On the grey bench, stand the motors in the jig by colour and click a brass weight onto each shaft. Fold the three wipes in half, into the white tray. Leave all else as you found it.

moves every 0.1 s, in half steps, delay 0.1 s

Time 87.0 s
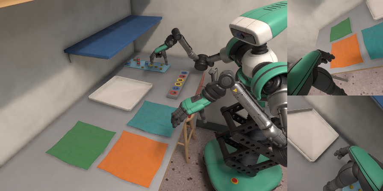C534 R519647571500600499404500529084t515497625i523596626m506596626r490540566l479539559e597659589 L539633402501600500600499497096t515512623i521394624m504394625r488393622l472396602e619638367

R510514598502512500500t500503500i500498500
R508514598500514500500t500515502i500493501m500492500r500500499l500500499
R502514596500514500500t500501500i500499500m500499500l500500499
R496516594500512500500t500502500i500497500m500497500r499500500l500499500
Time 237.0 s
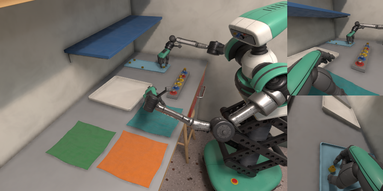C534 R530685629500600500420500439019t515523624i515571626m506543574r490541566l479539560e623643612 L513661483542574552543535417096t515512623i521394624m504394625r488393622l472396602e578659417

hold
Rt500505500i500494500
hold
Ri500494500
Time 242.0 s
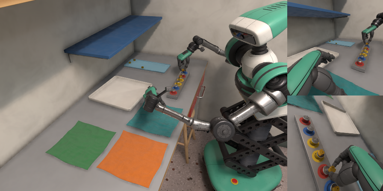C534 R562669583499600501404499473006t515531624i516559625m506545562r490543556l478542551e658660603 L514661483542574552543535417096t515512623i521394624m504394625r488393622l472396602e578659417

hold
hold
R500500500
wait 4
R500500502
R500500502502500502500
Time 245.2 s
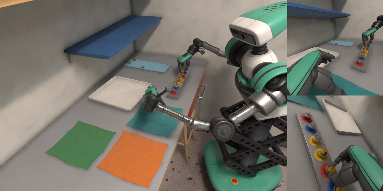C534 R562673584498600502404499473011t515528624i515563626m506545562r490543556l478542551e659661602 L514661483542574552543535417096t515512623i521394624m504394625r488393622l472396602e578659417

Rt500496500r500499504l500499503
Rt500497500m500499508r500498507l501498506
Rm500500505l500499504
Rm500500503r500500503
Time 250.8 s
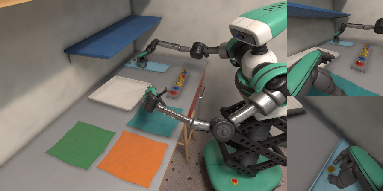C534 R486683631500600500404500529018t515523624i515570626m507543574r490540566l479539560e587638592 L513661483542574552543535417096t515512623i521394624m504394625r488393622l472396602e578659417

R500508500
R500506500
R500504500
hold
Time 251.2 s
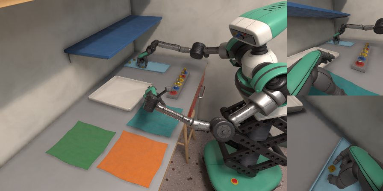C534 R486685631500600500404500529018t515523624i515570626m507543574r490540566l479539560e587638592 L514660483542574552543535417096t515512623i521394624m504394625r488393622l472396602e578659417

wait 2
Rt500504500i501494500
hold
Rt500504500i501493500
Rt500504500i500493499
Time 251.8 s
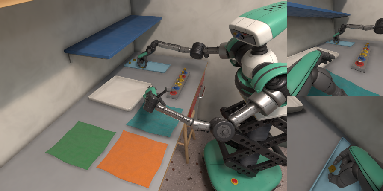C534 R486684631500600500404500529012t515527624i515566626m507543574r490540566l479539560e587638592 L514661483542574553543535417096t515512623i521394624m504394625r488393622l472396602e578659417

Ri500493499
Rt500503500i501494500
Rt500499500i500499500
Rt500505499i501496499r500500499l500500499
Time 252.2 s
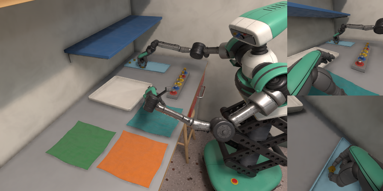C534 R486684631500600500404500529009t515529624i516561626m507543574r490540566l479539560e587638592 L514660483542574553543535417096t515512623i521394624m504394625r488393622l472396602e578659417

Rt501511497i502491496m500500497r500500497l500500497
Rt501515496i502487495
Rt501513496m500500497r500500497
Rt501514496m500500497r500500497l501500498
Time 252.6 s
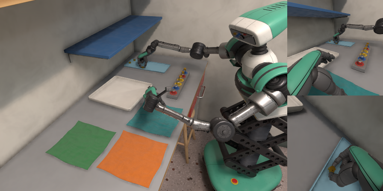C534 R486685631500600500404500529006t515530624i516559625m507544571r490540563l479539557e587638592 L514660483542574553543535417096t515512623i521394624m504394625r488393622l472396602e578659417

Rm500500497r500500497l501501498
R500500500t502513496i502488496m500500497r500500497l501501498
Rm500500497r500500497l500500498
hold
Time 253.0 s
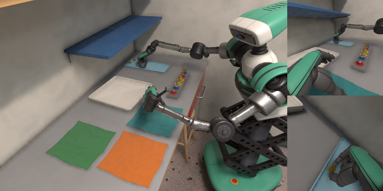C534 R486685631500600500404500529006t515530624i516559625m507544567r490540560l479540554e587639592 L514661483542574552543535417096t515512623i521394624m504394625r488393622l472396602e578659417

R500496500m500500497r500501497l500500498
R500492500
R500486500m500500497l500501498
R502480500
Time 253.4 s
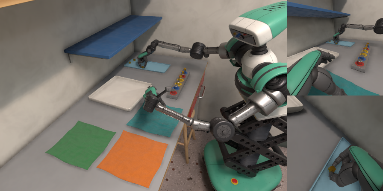C534 R486684631500600500404500529006t515531624i516560625m507544564r491541557l479540552e587638592 L513661483542574552543535417096t515512623i521394624m504394625r488393622l472396602e578659417

R502478500m500501498r499501499
R500478500
R500486500
Rr500502499l500501499
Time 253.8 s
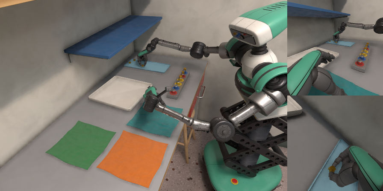C534 R486680631500600500404500529007t515531624i516560625m507545563r490541556l479541551e587637593 L513660483542574552543535417096t515512623i521394624m504394625r488393622l472396602e578659417

hold
hold
R504492496
R507484490500496500500
R515474481500494500500
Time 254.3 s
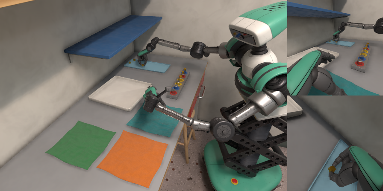C534 R487678630500600500404500528007t515531624i516560625m507545563r490543556l478542551e589638594 L513661483542574552543535417096t515512623i521394624m504394625r488393622l472396602e578659417

R520468473500492500500
R530464462500490500500
R535466454498488500500
R541474445498486498500
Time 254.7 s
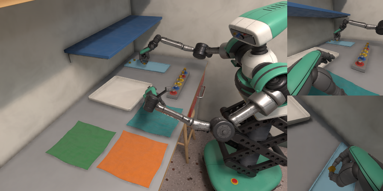C534 R493672623499600500402499522007t515531624i516560625m507545563r490543556l478542551e597643599 L513661483542574553543535417096t515512623i521394624m504394625r488393622l472396602e578659417

R544480441498486498500e552512531
R548488437500486498500
R550492437498488500500
R550494437498488500500
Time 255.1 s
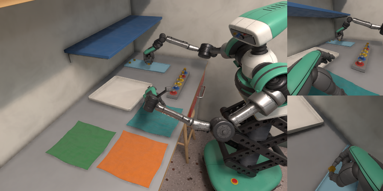C534 R502669612499600501401499513007t515531624i516560625m507545563r490543556l478542551e607645605 L513661483542574553543535417096t515512623i521394624m504394625r488393622l472396602e578659417

R550494437498486498500
R550494435498486498500
R550494435498486498500
R550494437498486498500
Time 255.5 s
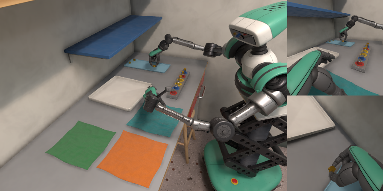C534 R512668599499600500400499504006t515531624i516560625m507545563r490543556l478542551e617645610 L513661483542574553543535417096t515512623i521394624m504394625r488393622l472396602e578659417

R550492437498488498500
R550494437498488500500
R550494437500488500500
R550494437500486498500
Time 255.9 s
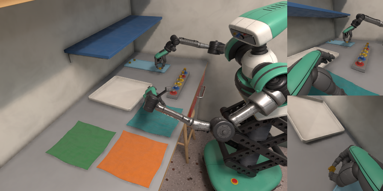C534 R523667587499600500400499496006t515531624i516560625m507545563r490543556l478542551e625642613 L513661483542574553543535417096t515512623i521394624m504394625r488393622l472396602e578659417

R548494437498486498500
R548494437498486498500
R550494437498488498500
R552494437500488500500
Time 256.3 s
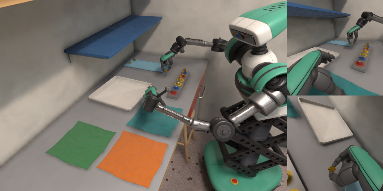C534 R533665575500600500401500487006t515531624i516560625m507545563r490543556l478542551e631638615 L513661483542574553543535417096t515512623i521394624m504394625r488393622l472396602e578659417

R550498439500488500500e518502501
R548500441498486500500t503513496
R546504441498486502500
R543510447498488502500
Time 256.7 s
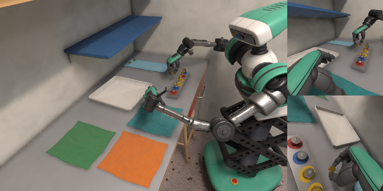C534 R543665563498600500402498478006t516531624i516560625m507545563r490543556l478542551e635640615 L513661483542574552543535417096t515512623i521394624m504394625r488393622l472396602e578659417

R535514458498492502500
R524514470498494502500
R517514481500496502500
R509510489
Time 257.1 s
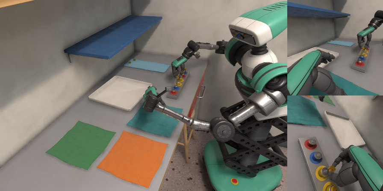C534 R548668556496600499403496474006t517531624i516560625m507545563r490543556l478542551e638644614 L514660483542574552543535417096t515512623i521394624m504394625r488393622l472396602e578659417

R504508496500498500500
hold
hold
hold
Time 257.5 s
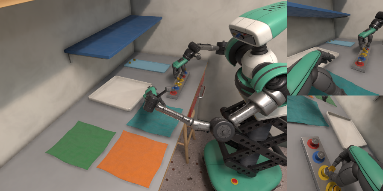C534 R549669556496600499404496473006t517531624i516560625m507545563r490543556l478542551e638644614 L513661483542574552543535417096t515512623i521394624m504394625r488393622l472396602e578659417

hold
R498500498
R498500498500500498500
Rt501513497
R498498500
hold
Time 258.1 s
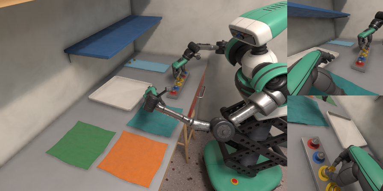C534 R548669556497600499404497473007t517531624i516560625m507545563r490543556l478542551e637643614 L513661483542574552543535417096t515512623i521394624m504394625r488393622l472396602e578659417

hold
hold
R500502500
hold
R500504500
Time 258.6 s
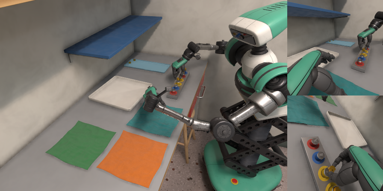C534 R548670556497600499404497473007t516531624i516560625m507545563r490543556l478542551e637643614 L513661483542574552543535417096t515512623i521394624m504394625r488393622l472396602e578659417

R502504500
R502506500
R500504500
R500506500
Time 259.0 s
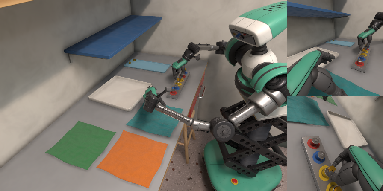C534 R548671556497600499404497473007t516531624i516560625m507545563r490543556l478542551e638644614 L514661483542574552543535417096t515512623i521394624m504394625r488393622l472396602e578659417

R500504500
R500504500t500513496
R500504500
hold
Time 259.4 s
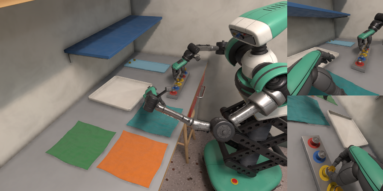C534 R548672556497600499404497473006t516531624i516560625m507545563r490543556l478542551e638644614 L513661483542574552543535417096t515512623i521394624m504394625r488393622l472396602e578659417

hold
hold
Rt501507498i501494498
Rt501500500i500499500
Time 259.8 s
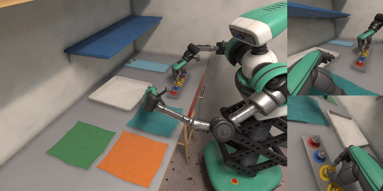C534 R548672556497600499404497473007t515531624i516560625m507545563r490543556l478542551e638644614 L514661483542574552543535417096t515512623i521394624m504394625r488393622l472396602e578659417

Rt500499500i500501500
Rt500498500i500501500
Rt500498500i500502500
Rt500497500i500503500
Rt500494500i500507500m500499504r500499504l500499503
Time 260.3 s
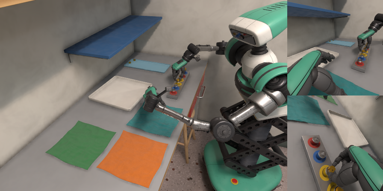C534 R548672556497600499404497473011t515528624i516563625m507545563r490543556l478542551e638644614 L513661483542574552543535417096t515512623i521394624m504394625r488393622l472396602e578659417

Rt500496500
Ri499505500m500500506r500498507l501498506
Rm499500506l500499503
Rm499500506r500500503l501498503
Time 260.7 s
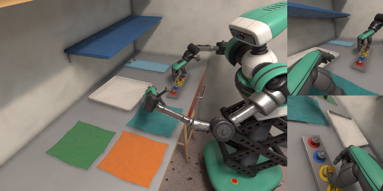C534 R548672556497600499404497473018t515524624i515570625m507544569r490541562l478540556e638644614 L513661483542574552543535417096t515512623i521394624m504394625r488393622l472396602e578659417

Rm500500502r500500502l501499503
Rm500500502r500500502
Rm500500502l500500502
Rr500500502
Rm500500502r500499501l500500501
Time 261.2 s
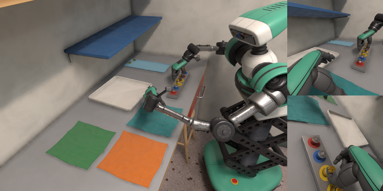C534 R548672556497600499404497473018t515523624i515570625m506543573r490541565l479539559e638644614 L513661483542574552543535417096t515512623i521394624m504394625r488393622l472396602e578659417

R500494500
R500488500500502500500
R500482504500504500500
R499478508498506500500
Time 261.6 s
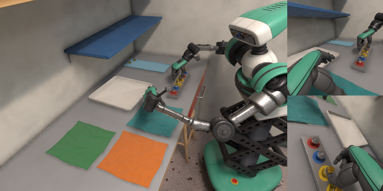C534 R548670556497600499403497474018t515523624i515570625m506543574r490540566l479539560e637644614 L513661483542574552543535417096t515512623i521394624m504394625r488393622l472396602e578659417

R493478520498510500500
R488480531498516500500t500501500i500499500
R485486543496524500500t499500500
R483492551496528500500t500501500
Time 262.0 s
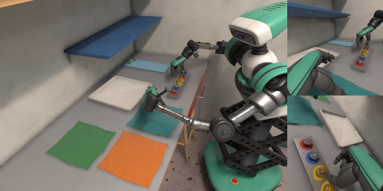C534 R546666561497600497401497485018t515524624i515570625m506543574r490540566l479539560e638644614 L513661483542574553543535417096t515512623i521394624m504394625r488393622l472396602e578659417

R480498559496532500500
R478498564496534500500
R478500566496536500500
R480500563496536500500
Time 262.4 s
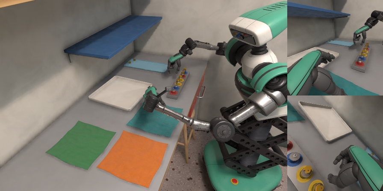C534 R542666574496600494400497509017t515525624i515570625m506543574r490540566l479539560e639646613 L513661483542574553543535417096t515512623i521394624m504394625r488393622l472396602e578659417

R478500564496536502500t500505499i501495499m500500499r500500499l500500499
R478500566496536502500t500501500i500499500m500500501r500500501l500501500
R478500566496536500500t500503499i500496499m500500499r500501500
R478500566496536500500t500498501i500502501m500500501r500500501l500500501
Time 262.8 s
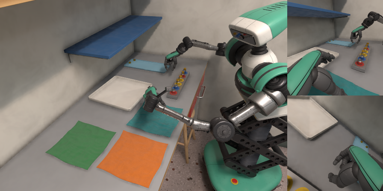C534 R537667587494599492406497533013t515527624i515567625m506543574r490540566l479539559e638647613 L514661483542574552543535417096t515512623i521394624m504394625r488393622l472396602e578659417

R478500566496534500500i500501500
R480502565496534500500
R480500565496536502500e490480507
R480500567496536502500e490482507
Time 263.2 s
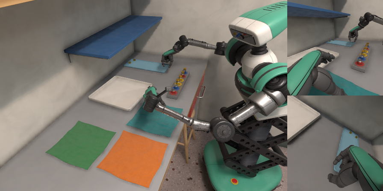C534 R533667600492599490417499555016t515525625i516568625m506543575r490540567l478539560e636644614 L513661483542574552543535417096t515512623i521394624m504394625r488393622l472396602e578659417

R480500569496536502500
R483504571496536502500t500501500
R485506573496536504500
R487508575498536504500
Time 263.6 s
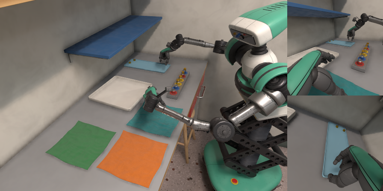C534 R528668614487599489433500574015t515526625i515568625m506543575r490540567l478539560e633642614 L513661483542574552543535417096t515512623i521394624m504394625r488393622l472396602e578659417

R487510579498536506500
R487510581500536506500
R489512581500536506500
R489510581500536506500
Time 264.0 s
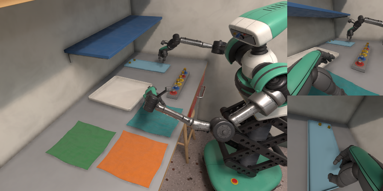C534 R525670630482598492453499588015t515526625i515568625m506543575r490540567l478539560e630643613 L513661483542574552543535417096t515512623i521394624m504394625r488393622l472396602e578659417

R489510581498536506500
R489510581498536506500
R489512581500536506500
R489512581500536506500
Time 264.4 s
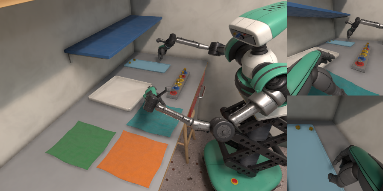C534 R522673646476597495477499597015t515526625i515568625m506543575r490540567l478539560e623646611 L514661483542574552543535417096t515512623i521394624m504394625r488393622l472396602e578659417

R489510581500536506500
R489510581501536508500
R489510579501536508500
R491510575500534506500
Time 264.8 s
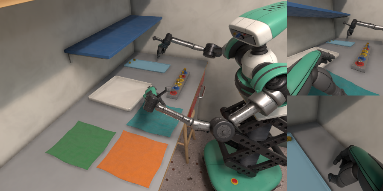C534 R519675662472596501501500600015t515526625i515568625m506543575r490540567l478539560e612646607 L513661483542574552543535417096t515512623i521394624m504394625r488393622l472396602e578659417

R492508563500528504500
R493508551500522504500
R496504534502516504500
R497502522502510502500
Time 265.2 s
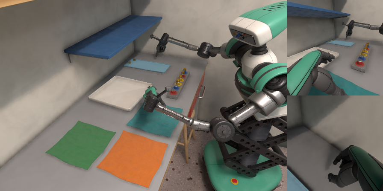C534 R517677673470595505517501599015t515526625i515568625m506543575r490540567l478539560e602642603 L513661483542574552543535417096t515512623i521394624m504394625r488393622l472396602e578659417

hold
R500500504500502500500
hold
hold
hold
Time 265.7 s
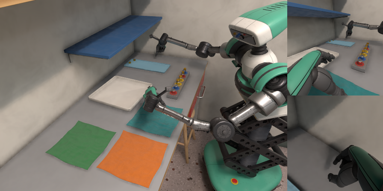C534 R517677674470595506519500598015t515526625i515568625m506543575r490540567l478539560e600641603 L513661483542574552543535417096t515512623i521394624m504394625r488393622l472396602e578659417

B499498503
B498491511
B495480523
B493469536
B491460546
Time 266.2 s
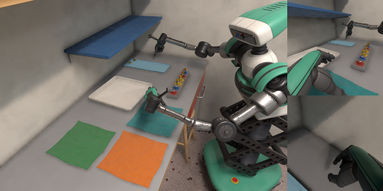C534 R511677672470595505515500599015t515526625i515568625m506543575r490540567l478539560e596642606 L515661482540574554547535419096t515512623i521394624m504394625r488393622l472396602e584659419

B491453554
B490448559
B490447562
B489448561
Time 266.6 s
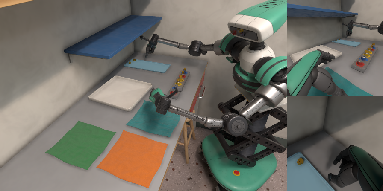C534 R488677667469595500500500600015t515526625i515568625m506543575r490540567l478539560e582642614 L522661480531574560559535427096t515512623i521394624m504394625r488393622l472396602e600659429

B490451557
B491457551
B493465542
B494475530
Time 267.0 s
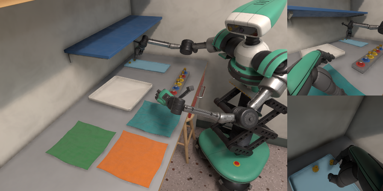C534 R467677658470595495484500599015t515526625i515568625m506543575r490540567l478539560e568641619 L529660478521574564569535437096t515512623i521394624m504394625r488393622l472396602e613659438

B496485517
hold
hold
hold
